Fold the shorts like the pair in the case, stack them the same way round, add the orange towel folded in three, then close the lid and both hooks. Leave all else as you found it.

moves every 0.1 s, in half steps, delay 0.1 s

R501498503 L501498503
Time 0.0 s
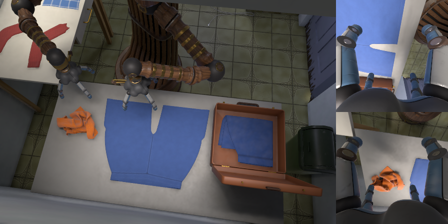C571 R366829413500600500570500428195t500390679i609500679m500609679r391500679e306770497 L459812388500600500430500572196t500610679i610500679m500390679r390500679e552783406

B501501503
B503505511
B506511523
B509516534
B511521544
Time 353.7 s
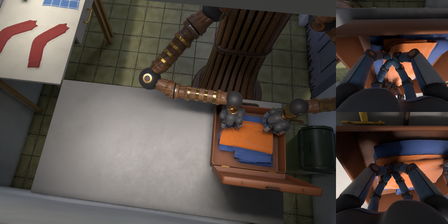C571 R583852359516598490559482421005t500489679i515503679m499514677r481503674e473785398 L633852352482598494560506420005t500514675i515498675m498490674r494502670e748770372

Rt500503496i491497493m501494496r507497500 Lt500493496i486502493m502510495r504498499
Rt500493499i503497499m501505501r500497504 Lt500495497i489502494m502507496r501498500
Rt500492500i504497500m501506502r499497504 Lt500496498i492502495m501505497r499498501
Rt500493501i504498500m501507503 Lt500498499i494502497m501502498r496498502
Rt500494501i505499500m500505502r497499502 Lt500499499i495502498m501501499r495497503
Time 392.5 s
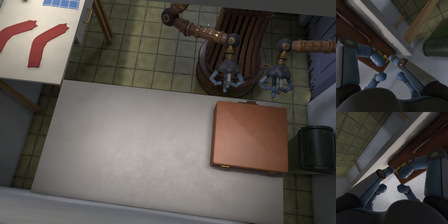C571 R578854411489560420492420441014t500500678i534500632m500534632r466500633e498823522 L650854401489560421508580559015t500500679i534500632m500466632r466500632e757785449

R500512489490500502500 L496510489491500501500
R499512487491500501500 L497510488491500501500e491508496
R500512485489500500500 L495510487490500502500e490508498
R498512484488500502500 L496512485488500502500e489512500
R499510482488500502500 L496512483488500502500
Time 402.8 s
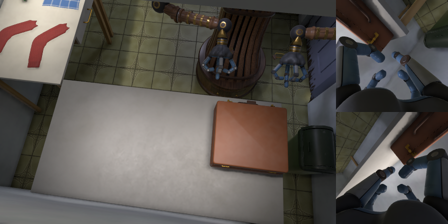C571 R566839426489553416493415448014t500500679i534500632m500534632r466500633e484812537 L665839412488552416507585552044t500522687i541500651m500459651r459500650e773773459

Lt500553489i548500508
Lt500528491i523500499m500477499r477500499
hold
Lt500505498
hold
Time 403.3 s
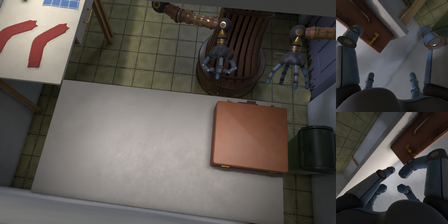C571 R566839426489553416493415448014t500500679i534500632m500534632r466500633e484812537 L665839412488552416507585552196t500608680i609500679m500390679r391500679e773773459

Rt500496502i501500504m500501504r499500503
Rt500471510i509500523m500510523r490500522
Rt500433512i536500543m500537543r463500543
Rt500411501i563500540m500564540r436500540
Rt500428491i561500520m500561520r439500520
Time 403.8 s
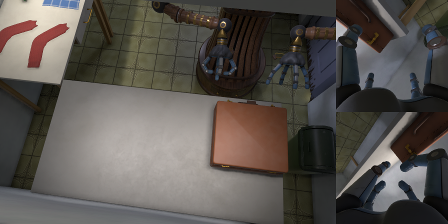C571 R566839426489553416493415448089t500449691i558500669m500558669r442500669e484812537 L665839412488552416507585552196t500610679i610500679m500390679r391500679e773773459

Rt500462490
Rt500483493i515500498m500515498r485500498
Rt500492497
Rt500496498
hold
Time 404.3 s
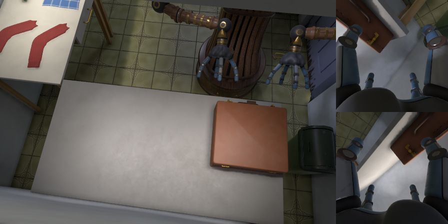C571 R566839426489553416493415448195t500391679i609500679m500609679r391500679e484812537 L665839412488552416507585552196t500610679i610500679m500390679r391500679e773773459

hold
hold
Ri501500500
hold
hold
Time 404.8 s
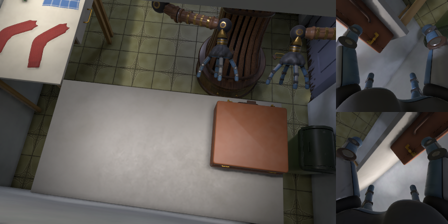C571 R566839426489553416493415448195t500390679i609500679m500610679r391500679e484812537 L665839412488552416507585552196t500610679i610500679m500390679r391500679e773773459

hold
hold
hold
hold
hold
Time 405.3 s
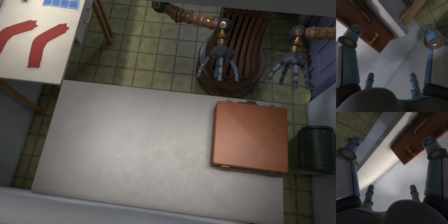C571 R566839426489553416493415448195t500390679i610500679m500610679r391500679e484812537 L665839412488552416507585552196t500610679i610500679m500390679r391500679e773773459

done
